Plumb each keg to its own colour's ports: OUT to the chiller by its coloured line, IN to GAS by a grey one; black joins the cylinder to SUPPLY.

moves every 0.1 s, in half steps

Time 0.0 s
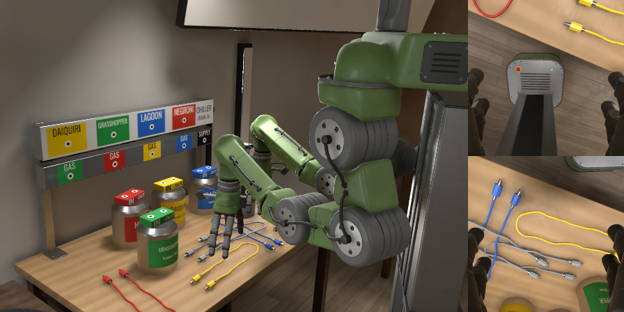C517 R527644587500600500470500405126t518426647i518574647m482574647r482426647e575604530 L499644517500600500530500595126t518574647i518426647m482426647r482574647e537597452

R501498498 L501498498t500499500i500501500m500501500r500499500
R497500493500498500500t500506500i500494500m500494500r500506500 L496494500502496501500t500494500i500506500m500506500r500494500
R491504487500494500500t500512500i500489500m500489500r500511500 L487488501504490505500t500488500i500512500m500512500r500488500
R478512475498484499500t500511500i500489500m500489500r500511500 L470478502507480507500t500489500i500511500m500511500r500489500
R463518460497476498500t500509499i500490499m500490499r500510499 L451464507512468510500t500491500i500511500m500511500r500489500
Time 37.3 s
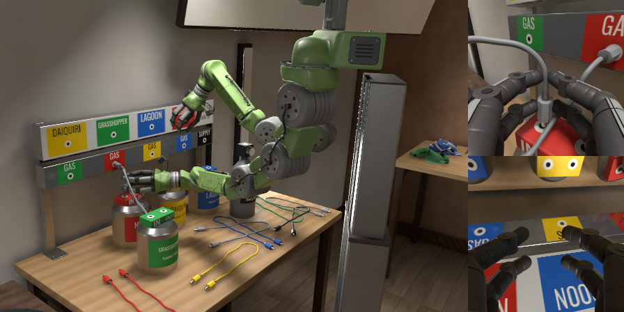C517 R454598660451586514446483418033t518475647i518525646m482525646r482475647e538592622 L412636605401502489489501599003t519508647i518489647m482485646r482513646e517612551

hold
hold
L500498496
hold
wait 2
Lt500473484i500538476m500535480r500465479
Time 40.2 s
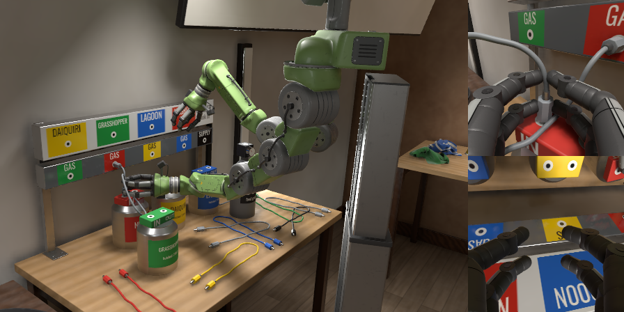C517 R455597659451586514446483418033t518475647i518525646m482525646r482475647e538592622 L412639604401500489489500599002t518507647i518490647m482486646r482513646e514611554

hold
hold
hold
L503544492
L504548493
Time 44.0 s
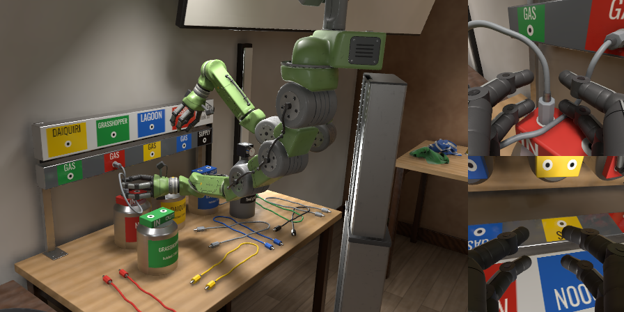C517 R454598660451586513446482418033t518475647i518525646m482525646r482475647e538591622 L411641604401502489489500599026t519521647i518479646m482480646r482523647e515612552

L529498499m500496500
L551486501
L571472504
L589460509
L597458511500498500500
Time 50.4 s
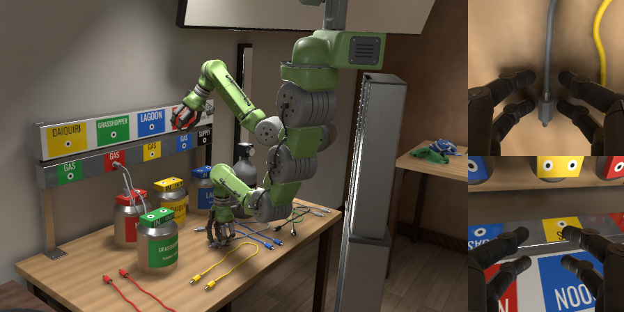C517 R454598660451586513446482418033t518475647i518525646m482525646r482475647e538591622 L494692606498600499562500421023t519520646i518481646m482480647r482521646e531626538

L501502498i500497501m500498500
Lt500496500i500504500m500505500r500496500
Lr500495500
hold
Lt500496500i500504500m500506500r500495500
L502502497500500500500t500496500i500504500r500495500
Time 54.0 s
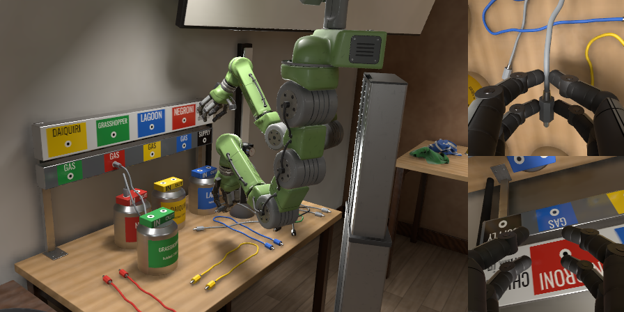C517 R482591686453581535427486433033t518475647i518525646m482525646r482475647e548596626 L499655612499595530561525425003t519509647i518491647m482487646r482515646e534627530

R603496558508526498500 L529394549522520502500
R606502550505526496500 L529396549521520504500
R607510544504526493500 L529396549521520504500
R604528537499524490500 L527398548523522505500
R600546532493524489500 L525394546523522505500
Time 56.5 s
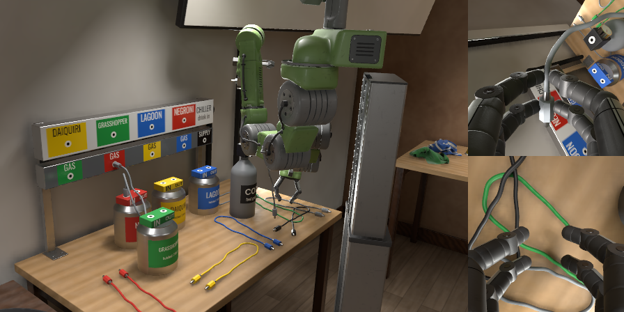C517 R564679683486597482402489516033t518475647i518525646m482525646r482475647e568614617 L513548644499558581490581442003t519509647i518491647m482487646r482515646e522586570

L499394506513504520500
L485394502512500522500
L467420493508496517500
L449454487504492512500
L441478484501490510500
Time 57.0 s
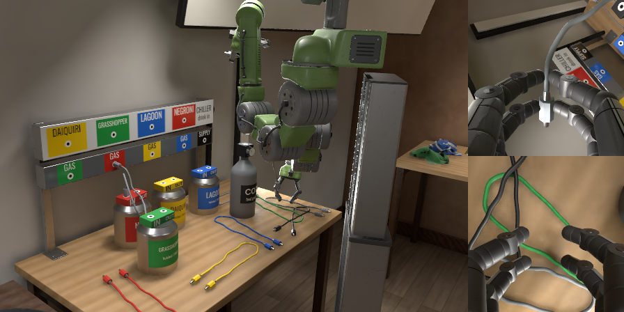C517 R564679683486597482402489516033t518475647i518525646m482525646r482475647e568614617 L506528645490552585479582447003t519509647i518491647m482487646r482515646e519570574

L441492484497490508500
L443496485495488504500
L445498487496488502500
L451498488496488502500
L458500488496490502500
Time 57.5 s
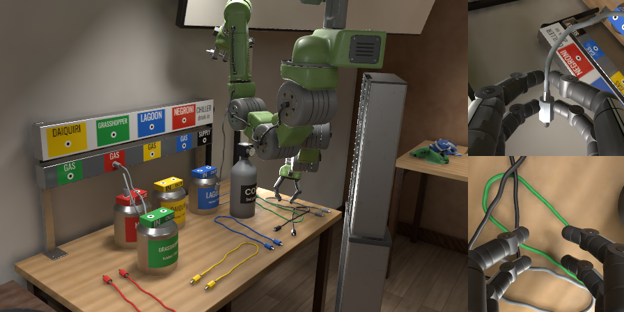C517 R564679683486597482402489516033t518475647i518525646m482525646r482475647e568614617 L489527642479555581481579442003t519509647i518491647m482487646r482515646e513567572

L470498488499492502500
L482498491
L494498494500498500500
hold
hold
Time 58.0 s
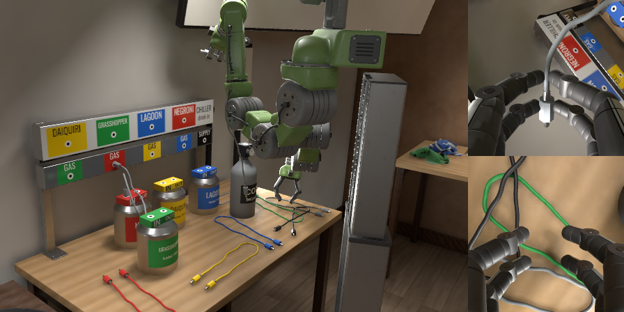C517 R564679683486597482402489516033t518475647i518525646m482525646r482475647e568614617 L485527641476555580483579441003t519509647i518491647m482487646r482515646e510567572

hold
L502498497
hold
hold
L503498495
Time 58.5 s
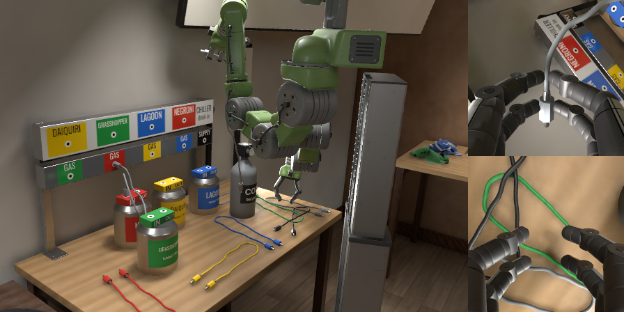C517 R564679683486597482402489516033t518475647i518525646m482525646r482475647e568614617 L485527641476555580483579441003t519509647i518491647m482487646r482515646e510567572

hold
hold
hold
hold
hold
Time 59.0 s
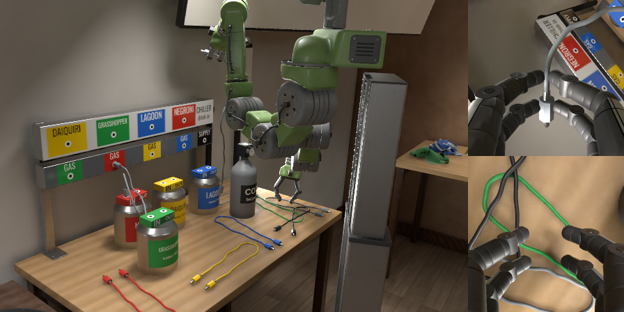C517 R564679683486597482402489516033t518475647i518525646m482525646r482475647e568614617 L485527641476555580483579441003t519509647i518491647m482487646r482515646e511567572

hold
hold
hold
hold
hold
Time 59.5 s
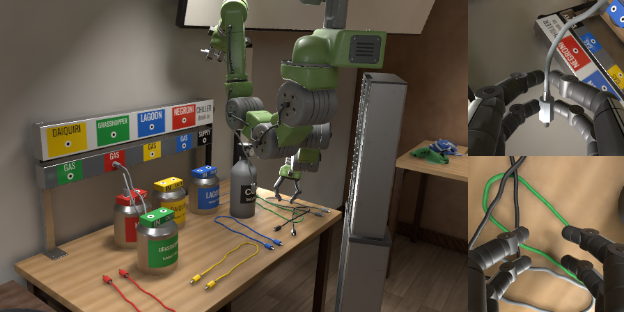C517 R564679683486597482402489516033t518475647i518525646m482525646r482475647e568614617 L485527641476555580483579441003t519509647i518491647m482487646r482515646e511567572

hold
hold
hold
hold
hold
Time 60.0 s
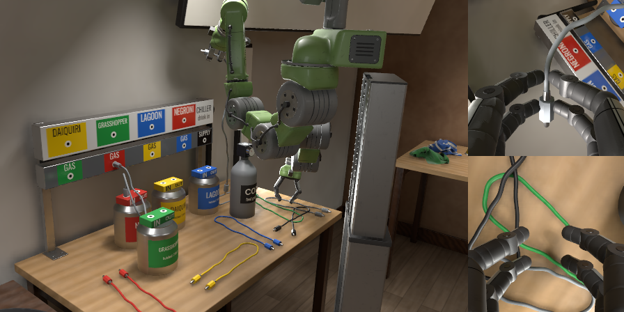C517 R564679683486597482402489516033t518475647i518525646m482525646r482475647e568614617 L485527641476555580483579441003t519509647i518491647m482487646r482515646e511567572

hold
hold
hold
hold
hold
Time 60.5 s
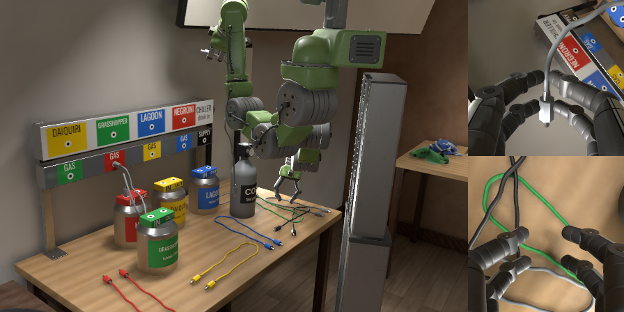C517 R564679683486597482402489516033t518475647i518525646m482525646r482475647e568614617 L485527641476555580483579441003t519509647i518491647m482487646r482515646e511567572

hold
hold
hold
R501496498500498500500 L497498493500498500500
R499494502501496498500 L489498488
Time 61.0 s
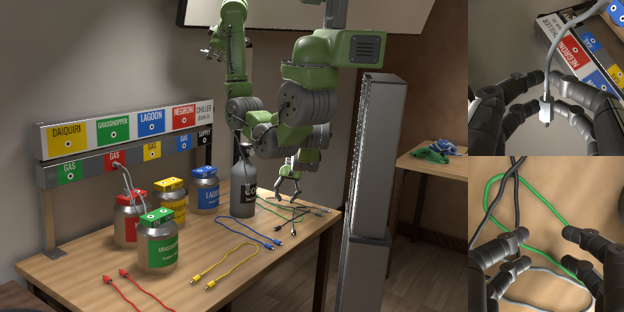C517 R564679683486597482402489515033t518475647i518525646m482525646r482475647e568614617 L485527640475555580483579440003t519509647i518491647m482487646r482515646e510567572

R495488504500490496500 L477498481501494503500
R492484505499486494500 L465496476502490504500
R491482504500484493500 L457496471502488504500
R492482505500484493500 L452496467502488504500
R495484504500488496500 L451496465502488504500
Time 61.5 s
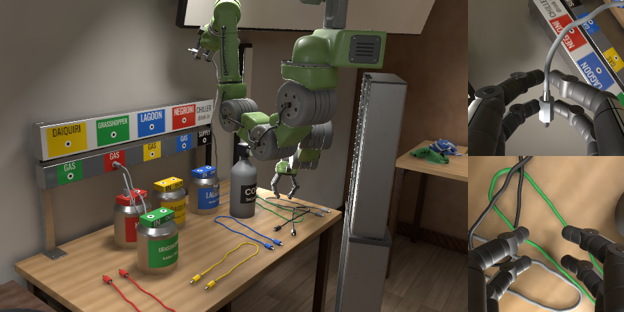C517 R562676684494598481400494504033t518475647i518525646m482525646r482475647e567613619 L475527635468553578486579440003t519509647i518491647m482487646r482515646e506568569

R496490502499492497500 L449496465501486503500
L449498465501486503500
L450498466501486503500
R504498498 L452500467498488503500
L453502466497488505500
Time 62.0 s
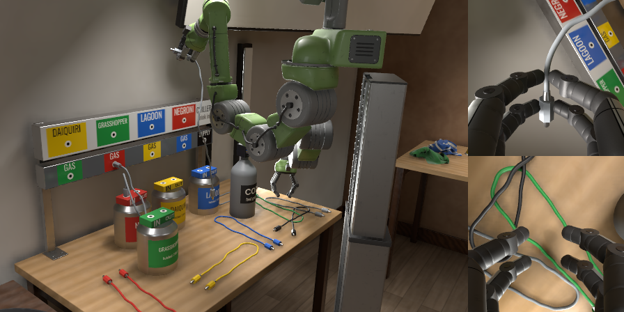C517 R562674685496598480400496500033t518475647i518525646m482525646r482475647e567612620 L459527625456553573491578438003t519509647i518491647m482487646r482515646e500568564

L457516459497488508500
L465534454495490511500
L483562449489496517500
L497584444484500521500
L509596444481502523500
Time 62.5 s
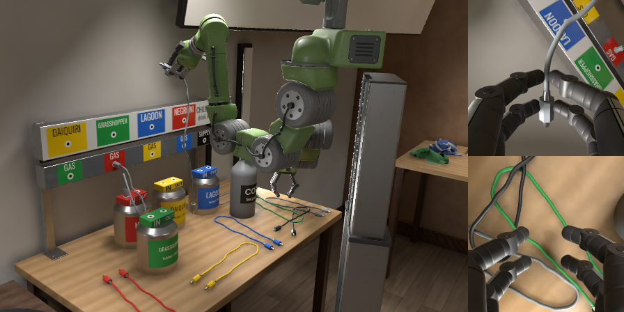C517 R562674685496598480400496500033t518475647i518525646m482525646r482475647e567612620 L452542613446551566483571431003t519509647i518491647m482487646r482515646e500581557

L512594446477502526500
L511578448478502524500e547572456
L510560447479500522500e542556456
L508540446483498520500
L506530445486498519500
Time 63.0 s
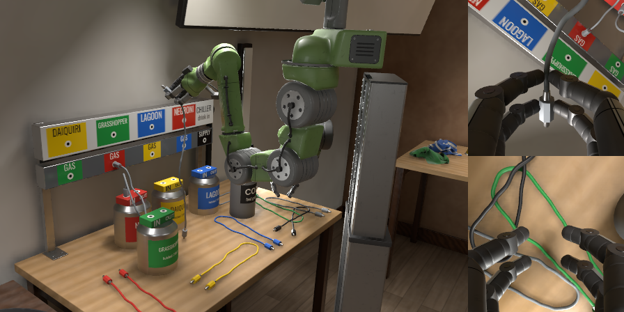C517 R562674685496598480400496500033t518475647i518525646m482525646r482475647e567612620 L454559599435549558470553421003t519509647i518491647m482487646r482515646e512600545

L503522443486498519500
L502520440486496519500
L505518439484496518500t500482491
L504522437481494519500
L501536427475494517500
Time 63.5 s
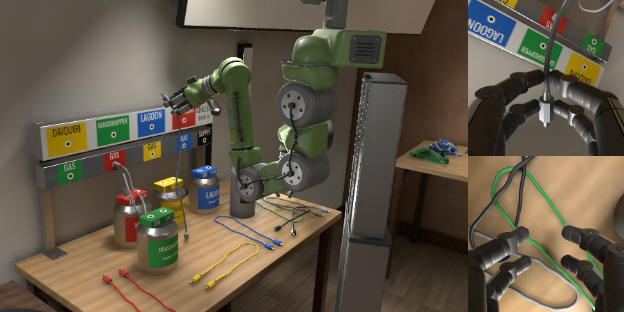C517 R562674685496598480400496500033t518475647i518525646m482525646r482475647e567612620 L455565583425545548465533413003t519509647i518491647m482487646r482515646e519608536

L499552419468494518500
L496568420463492514500
L491580424461492506500
L488588429462490497500
L488594436468490491500
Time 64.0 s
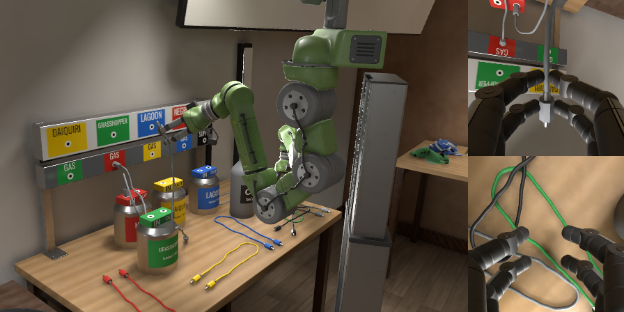C517 R562674685496598480400496500033t518475647i518525646m482525646r482475647e567612620 L452586562419553526469500405003t519509647i518491647m482487646r482515646e531618522

L490600449474490486500
L496606462478492479500
L502610475479496477500
L505610484480498476500
L507600488482498477500
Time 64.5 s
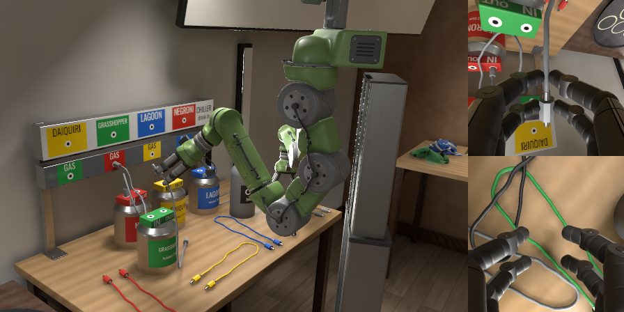C517 R562674685496598480400496500033t518475647i518525646m482525646r482475647e567612620 L452615554431571510472486405003t519509647i518491647m482487646r482515646e540623514

L507588488484498480500
L505562492490500486500
L505538496494500491500
L504516498
L502504497499500497500
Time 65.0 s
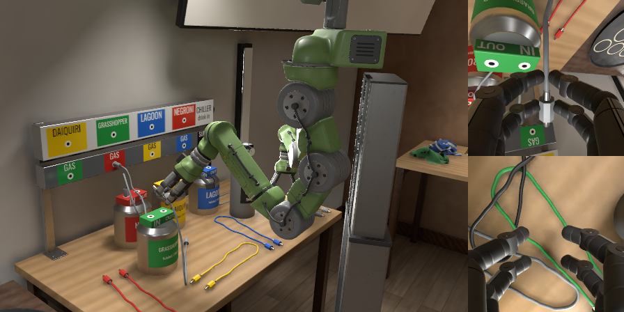C517 R562674685496598480400496500033t518475647i518525646m482525646r482475647e567612620 L453628553437578504471482406003t519509647i518491647m482487646r482515646e542624513

hold
hold
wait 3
L500498500
hold
hold
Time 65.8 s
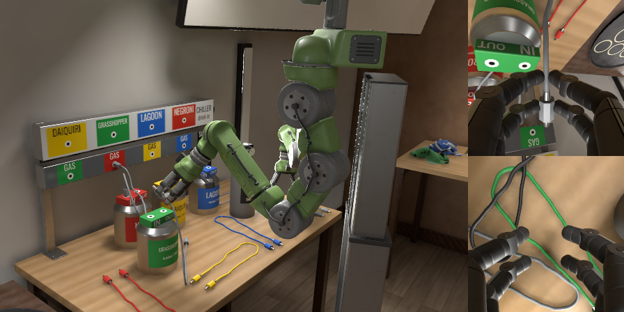C517 R562674685496598480400496500033t518475647i518525646m482525646r482475647e567612620 L453627553438578505471482406003t519509647i518491647m482487646r482515646e541624513

hold
L503500499
B500501500
L503500502 B500503500
L504498505 B501504500
L506498506 B501505500
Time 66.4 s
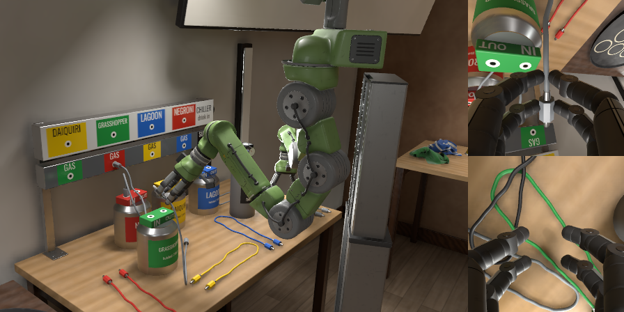C517 R561674684496598480400496500033t518475647i518525646m482525646r482475647e567612619 L453627553438578504471482406003t519509647i518491647m482487646r482515646e541624512

L506500509 B501506500
L509500513 B501508500
L510498514 B502509500
L509498515 B502510500
R499498497 L508500517 B503511500
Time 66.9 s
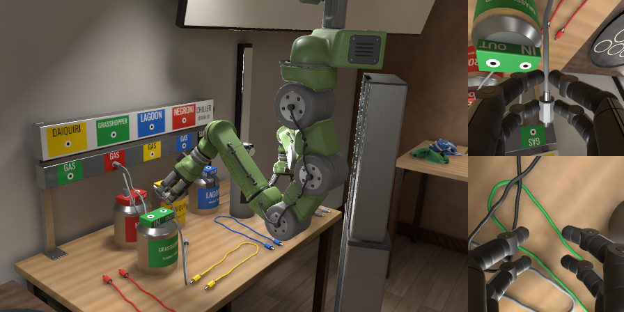C517 R560674679496598480400496500033t518475647i518525646m482525646r482475647e565612615 L453627553438578504471482406003t519509647i518491647m482487646r482515646e539624509

L512500519 B503512501
L512500522 B503513501
L511500524 B502514500
L513498525 B503514500
L516498524 B503515500
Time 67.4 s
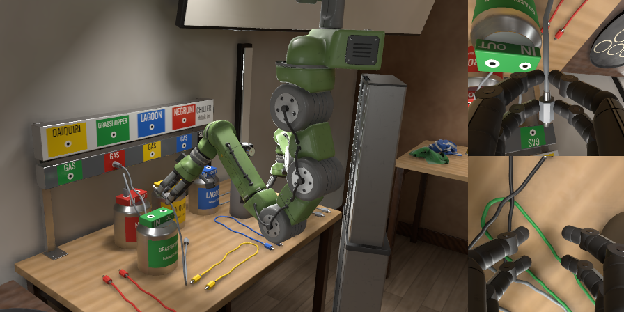C517 R556674673496598480400496500033t518475647i518525646m482525646r482475647e562612609 L453627553438578504471482406003t519509647i518491647m482487646r482515646e535624505

L515498526 B503516500
L514500527 B503516500
L515500526 B503516500
L515498528 B503516500
L515498528 B504517500
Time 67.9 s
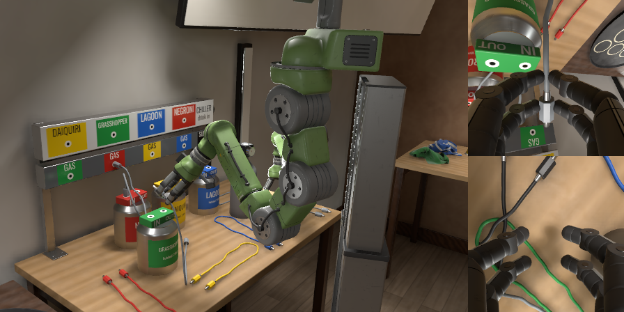C517 R552674665496598480400496500033t518475647i518525646m482525646r482475647e558612601 L453627553438578504471482406003t519509647i518491647m482487646r482515646e530623500

L517500530500502500500 B504517500
L515498528 B503517500
L515500528 B503517501
L516498527 B503516501
L516498527 B503516500
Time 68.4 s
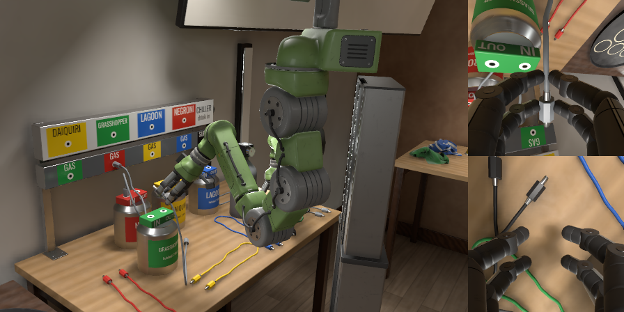C517 R548674656496598480400496500033t518475647i518525646m482525646r482475647e554612592 L453627553438578504470482406003t519509647i518491647m482487646r482515646e525622496

L515498526 B503515500
L515500526 B503515500
L513500525 B503514500
L512500522 B503513500
L512498519 B503513500
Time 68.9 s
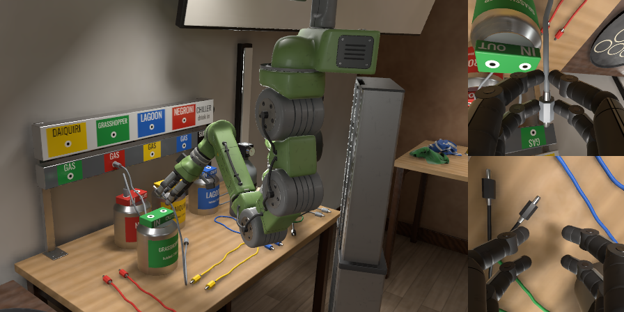C517 R545674649496598480400496500033t518475647i518525646m482525646r482475647e551612585 L453628553438578504470482406003t519509647i518491647m482487646r482515646e521621493

L512498519 B503512500
L511498516 B502511500
L509498515 B502509500
L508498514 B501508500
L507500511 B501507500
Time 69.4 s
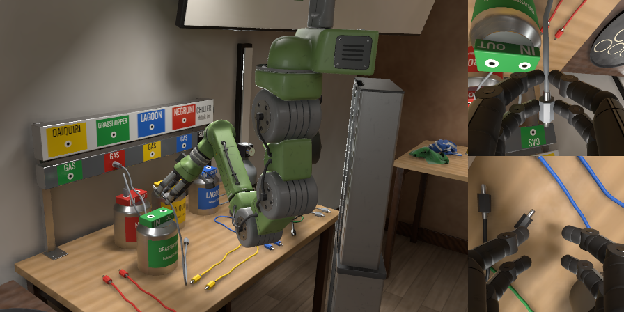C517 R543674644496598480400496500033t518475647i518525646m482525646r482475647e549612580 L453628553438578505470482406003t519509647i518491647m482487646r482515646e518620491

L508500510 B501506500
L508498505 B501505500
L505498503 B501504500
L502498501
hold
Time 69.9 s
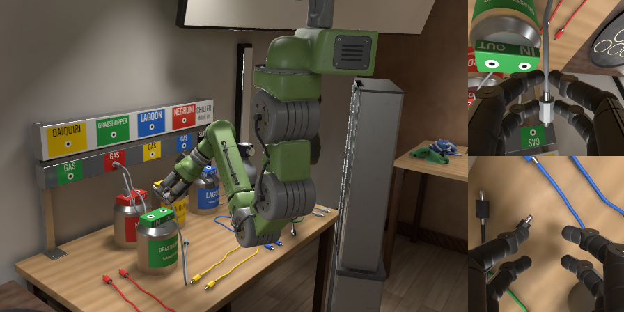C517 R542674642496598480400496500033t518475647i518525646m482525646r482475647e548612578 L453628553438578505470482406003t519509647i518491647m482487646r482515646e517620490

hold
hold
hold
hold
hold
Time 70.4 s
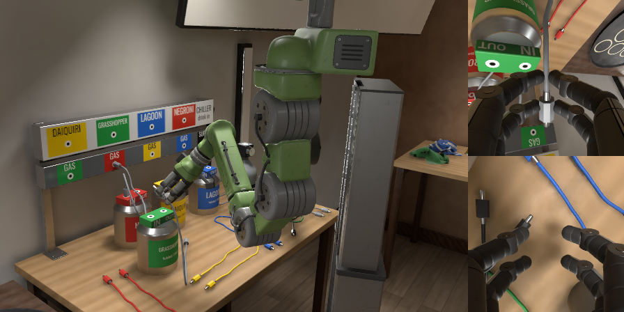C517 R542674643496598480400496500033t518475647i518525646m482525646r482475647e548612578 L453628553438578505470482406003t519509647i518491647m482487646r482515646e517620490

R489498498
R471496501501498498500
R445494501503498495500
R421490498506498494500
R400488489508496495500
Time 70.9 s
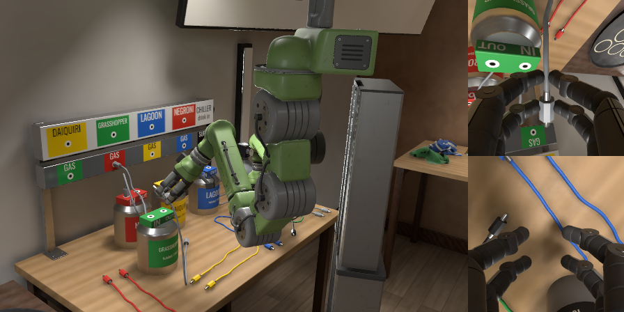C517 R528673643500599483400499498033t518475647i518525646m482525646r482475647e546611578 L453628553438578505470482406003t519509647i518491647m482487646r482515646e517620490

R389488482508496495500
R385488473509496496500
R386488464509496496500
R389488454510496499500
R394486447509496501500
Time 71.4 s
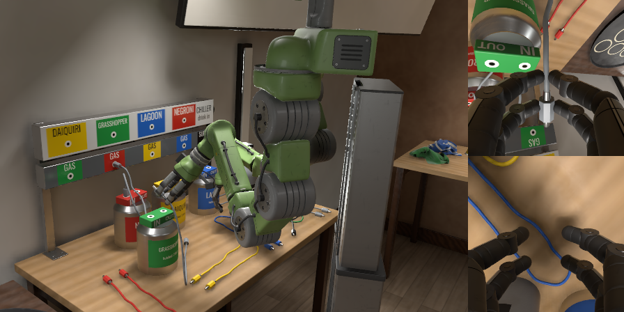C517 R498670634505600492400504495033t518475647i518525646m482525646r482475647e540610576 L453628553438578505470482406003t519509647i518491647m482487646r482515646e517620490

R399486439508496503500
R403486429507496504500
R410486422507496504500
R416488416507498504500e486500484
R420492410506498506500e489504484
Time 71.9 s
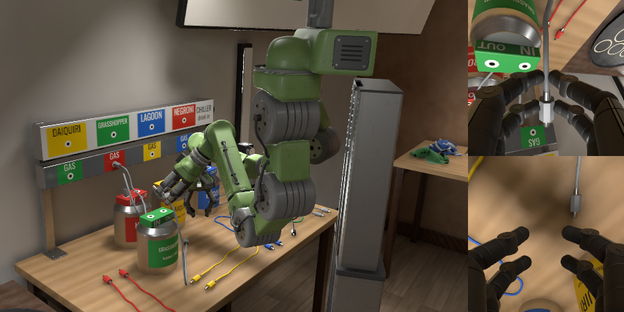C517 R475668617503600499400503492033t518475647i518525646m482525646r482475647e536608573 L453628553438578505470482406003t519509647i518491647m482487646r482515646e517620490

R429500410505496508500e489504484
R453528432e493512489 Le500498500
R475552461
R492552483501500503500
R499536494501500503500
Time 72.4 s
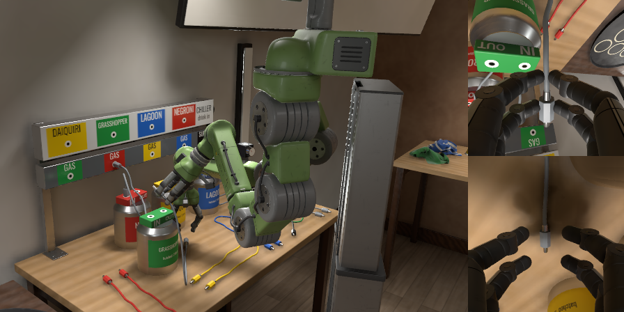C517 R464677602500600502400501490034t518475647i518525646m482525646r482475647e534612570 L453628553438578505470482406003t519509647i518491647m482487646r482515646e517620490

R503516499
hold
hold
hold
R503530495t500503500i500498500m500498500r500503500
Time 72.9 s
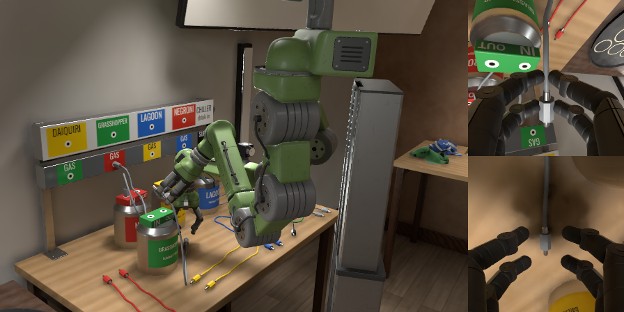C517 R464679602500600501400500490033t518475647i518525646m482525646r482475647e535612570 L453628553438578505470482406003t519509647i518491647m482487646r482515646e517620490

R504560493t500503499i500497499m500497499r500504499
R505560496t500508498i500489497m500489497r500512497
R501544498t500501500i500499500m500499500r500502500
R501530498t500505499i500493499m500493499r500508498
R504522498t500498501i500503502m500503502r500496501
